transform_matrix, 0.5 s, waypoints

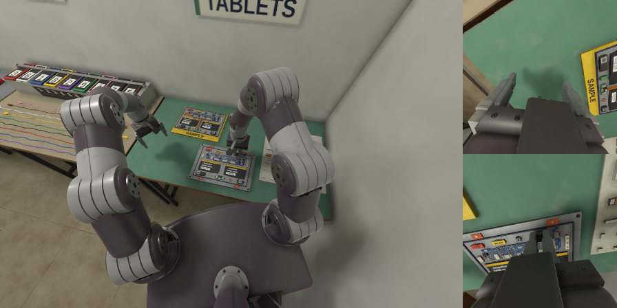R 420 -133 39, 0 -1 -100, -43 -90 1, 14. L 546 243 87, 1 0 -100, 50 -87 1, 94. Base. Camera 10 -14 719, 51 -11 -85, -21 -98 0
right matrix: 0.901 -0.435 -0.001 0.420 -0.435 -0.901 -0.006 -0.133 0.002 0.006 -1.000 0.039; gripper: 0.014
left matrix: 0.868 0.497 0.009 0.546 0.497 -0.868 -0.004 0.243 0.006 0.008 -1.000 0.087; gripper: 0.094
base: 0.000 0.000 0.000

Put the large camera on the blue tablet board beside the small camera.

right matrix: 0.900 -0.435 0.001 0.420 -0.435 -0.900 0.003 -0.133 0.000 -0.003 -1.000 0.029; gripper: 0.008
left matrix: 0.868 0.497 0.008 0.546 0.497 -0.868 -0.003 0.243 0.006 0.007 -1.000 0.087
